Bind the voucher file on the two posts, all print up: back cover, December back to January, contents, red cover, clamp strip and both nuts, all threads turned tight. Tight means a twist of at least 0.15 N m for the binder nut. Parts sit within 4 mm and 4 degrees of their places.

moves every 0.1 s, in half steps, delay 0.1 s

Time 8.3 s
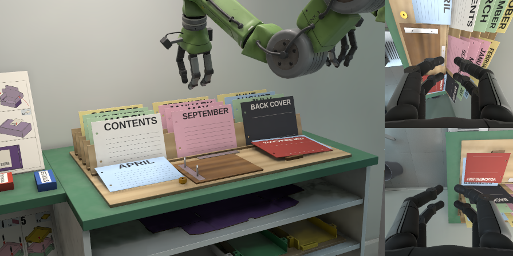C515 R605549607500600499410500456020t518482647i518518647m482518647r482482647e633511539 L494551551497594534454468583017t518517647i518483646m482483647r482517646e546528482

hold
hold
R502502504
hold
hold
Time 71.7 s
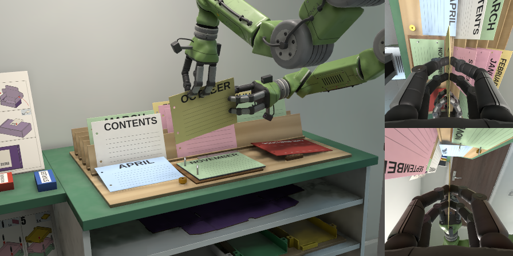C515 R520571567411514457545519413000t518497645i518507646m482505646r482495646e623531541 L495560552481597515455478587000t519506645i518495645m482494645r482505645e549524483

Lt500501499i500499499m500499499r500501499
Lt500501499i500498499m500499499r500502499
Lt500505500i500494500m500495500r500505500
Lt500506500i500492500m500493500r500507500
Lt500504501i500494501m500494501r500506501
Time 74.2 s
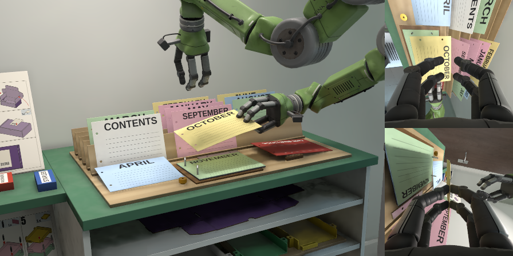C515 R530583561411514457495403478000t518497645i518507646m482505646r482495646e625528541 L493552549497594535455468583018t519517647i518483646m482483646r482517646e548523481

R529538481477504489500e506510496
R521524487484502491500e506508496
R510510492492500496500e504504498
Re502502498
hold
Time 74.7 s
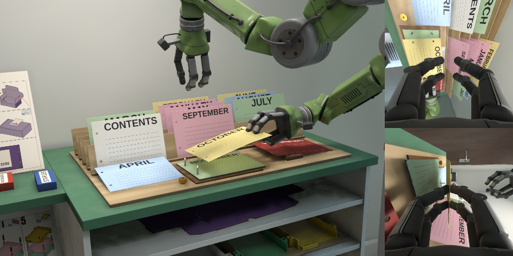C515 R535590558411514457487401494000t518497645i518507646m482505646r482495646e626530540 L493552549497594535455468583018t519517647i518483646m482483646r482517646e548523481

hold
R496500494500502498500
R490500490t500529479i500458465
R485498483502502496500
R481496481504504494500
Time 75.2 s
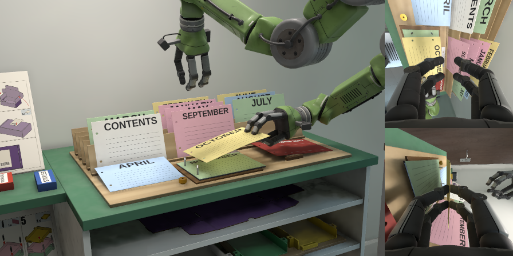C515 R533590557411515457486401494000t519497645i518507645m482505646r482495646e626530539 L493552550497594535455468583018t519517647i518483646m482483646r482517646e548523481

R483498481504504494500
R489500485502502496500
R494506492
R498514496
R502514500
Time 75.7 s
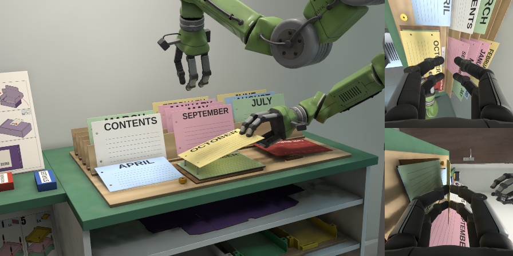C515 R530591553411520459482402492000t519497645i518507645m482505646r482495646e626529536 L493552549497594535455468583018t519517647i518483646m482483646r482517646e548523481

R502510500
R502506500
R502508500 L502498498
R502506500
R502506500
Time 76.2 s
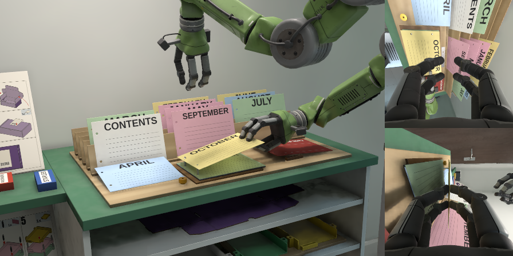C515 R530594554411519459482402492000t519497645i518507645m482505646r482495646e625530538 L493552550497594535455468583018t519517647i518483646m482483646r482517646e548523481

hold
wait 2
R502498498
Rt500523486i500466476m500464475r500534477 L502500500
Rt500508496i500487494m500486494r500513494 L502506510496500500500
R502500498t500499500i500500501m500501500r500499500 L503512524492500498500
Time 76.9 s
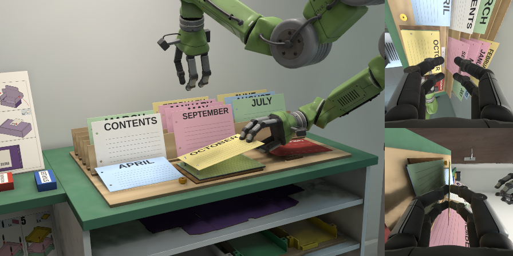C515 R530595554411519459482402492000t519496645i518507646m482505646r482495646e625530538 L493552550497594535455468583018t519517647i518483646m482483646r482517646e548523481

R502502498t500499500i500501500 L502524548484500497500
R500504500t500499499i500501499m500501499r500499499 L501538570476502497500
R500502500t500499499i500502499m500501499r500499499 L502548588468502496500
R500500500500500498500t500495500i500505500m500506500r500495500 L501550596466502496500
R502500498502500496500t500489500i500510500m500511500r500490500 L504548592468502498500
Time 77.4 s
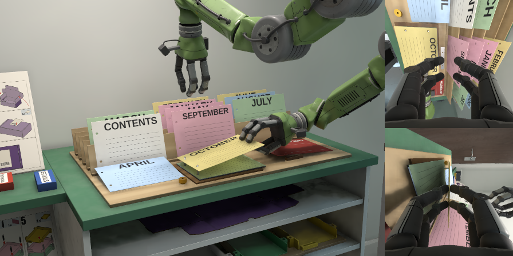C515 R530595554411519460482402492000t519493646i518509646m482508646r482492646e624530538 L493560563500598518455484588018t519517647i518483646m482483646r482517646e539521494

R504500498504500492500t500491501i500507501m500509501r500492501 L504542582472502499500
R506500498509500484500m500505500 L503530558480502499500
R506498498511500477500 L502516534488500499500
R514498503511500479500 L503506512
R522496509507500486500 L502500502
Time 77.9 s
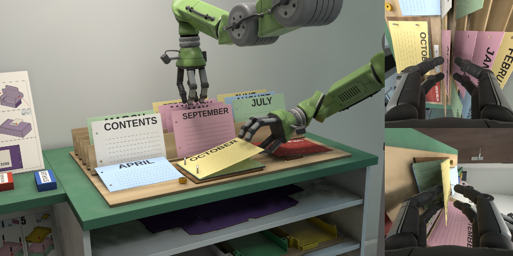C515 R530596554413531461471405487018t519483646i518517647m482517647r482483647e627527535 L493570581503600495456506590018t519517647i518483646m482483646r482517646e530515517

R529490517504500496500
R529480525506498506500
R514456537509496518500
R498436546513494527500
R486424547517492531500
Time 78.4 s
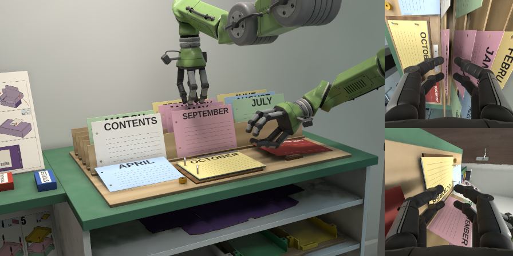C515 R536592560414534462471406481019t519483646i518518647m482517646r482483647e630525535 L493570581503600495456505590018t519517647i518483646m482483646r482517646e529515518

R486428543517492529500
R490444532511494523500
R493462520507496514500
R498482508504498508500
hold
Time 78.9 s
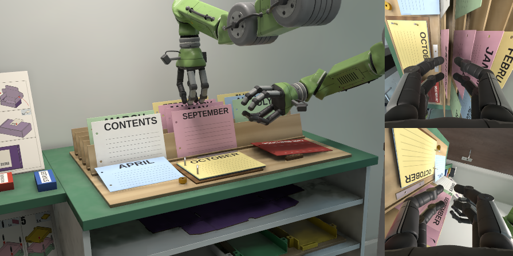C515 R533577569410520460492405470019t519483646i518518647m482517646r482483647e628525540 L493570582503600495456505590018t519517647i518483646m482483646r482517646e529515517

hold
hold
R500498498504500502500t500499500i500501500m500501500r500499500 L502506496
R500498500510498504500 L502516496
R502496500518496509500 L504528494
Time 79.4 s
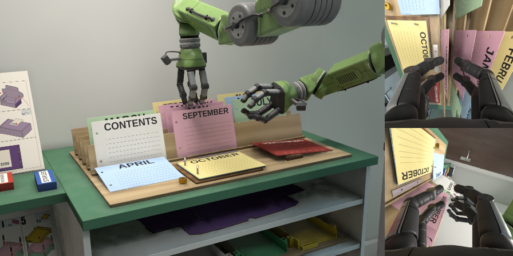C515 R532575570410519460495406467019t519483646i518518647m482518646r482483647e628525540 L493571581503600495456505590018t519517647i518483646m482483646r482517646e530515517

R502494500525494513500 L504534494t500497500i500502500m500502500r500498500
R500494500531494516500 L504532492t500495500i500504500m500504500r500495500
R500492502535494518500 L502522494t500495500i500504500m500504500
R500494500537492518500 L502510496t500495500i500505500m500505500r500495500
R500494500537492518500 Lt500495500i500505500m500505500r500495500
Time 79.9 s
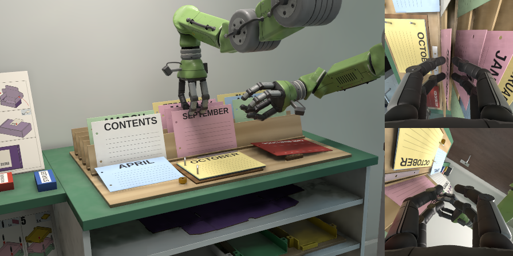C515 R532574571410517460507415447020t519482646i518518647m482518646r482482647e628526540 L493578580503600495456506590011t519513647i518486646m482486646r482513647e530518516

R500492500535492518500 L502498496t500495500i500505500m500505500r500495500
R500492502535492518500 L504498496t500495500i500505500m500505500r500495500
R500492502537494518500 L504498494t500496500i500505500m500505500r500495500
R500494502537494518500 L504498494t500499500i500501500m500501500r500499500
R500494500535492518500 L502490494t500487493i500519490m500518490r500481490
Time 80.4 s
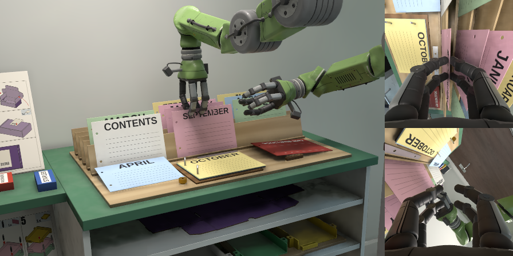C515 R532573571410516460524442422020t519482646i518518647m482518646r482482647e628528540 L494578580503600495456505590000t519506647i518492647m482492647r482507647e531519515

R500492502535492518500 L502478496t500475484i500535476m500534476r500465476
R500494500535492518500 L500454498t500468476i500543464m500543464r500457464
R500494500537492518500 L502436490502500500500m500542466
R500492500537492518500 L502430464510500500500t500470478i500542466m500541467r500459466
R502492500535494518500 L501440434518500499500
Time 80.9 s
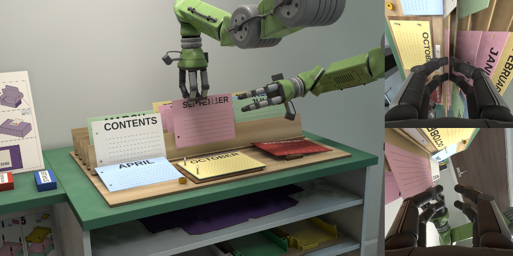C515 R531571572411515458538474411020t519482646i518518647m482518646r482482647e628530540 L494568578502600497456504590000t519504645i518494645m482495645r482505645e531516515

R502492500535494518500 L498458410526498499500
R500494498535494518500 L499474400528498499500
R498492500535492518500 L499486404526498499500
R500494502531494516500 L500490420522500499500
R500496504521496511500 L499494444516500499500
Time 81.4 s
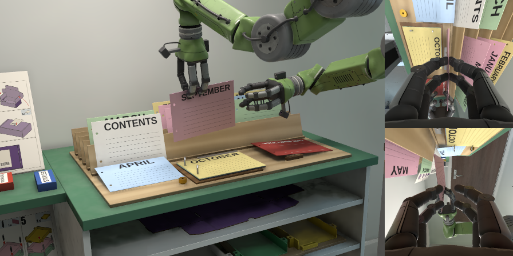C515 R531569572411514457545509411020t519482646i518518647m482518646r482482647e627531540 L494560557502598520455483588000t519504645i518494645m482495645r482505645e540521492

R500498502514498507500 L502496466510500500500
R490500496e494496504 L501498484
R481502489t500503500i500497500m500498500r500503500e490494504
R465504478t500505500i500494500m500495500r500505500e484496505
R453506474r500505500
